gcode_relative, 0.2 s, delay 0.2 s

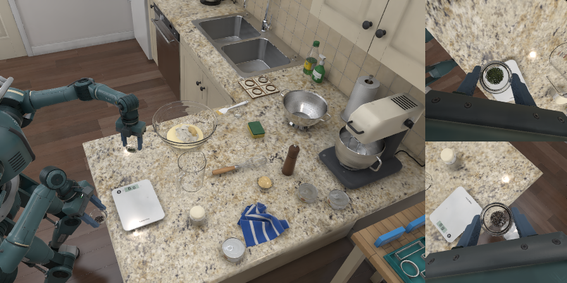R 448 -325 226, 49 -12 -86, -24 -97 1, 57. L 543 37 185, -4 -8 -100, 92 -40 0, 57. Base. Camera 689 -1012 1240, 13 70 -70, 99 -13 5

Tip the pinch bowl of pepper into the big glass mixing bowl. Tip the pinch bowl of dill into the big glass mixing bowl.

T1 G91 G1 X0.0 Y0.0 Z0.0 A0.0 B0.0 C0.0 S47.6
T2 G91 G1 X0.1 Y0.3 Z0.5 A0.0 B0.0 C0.0 S47.6
M100 (base) -5.3 13.7 -0.8
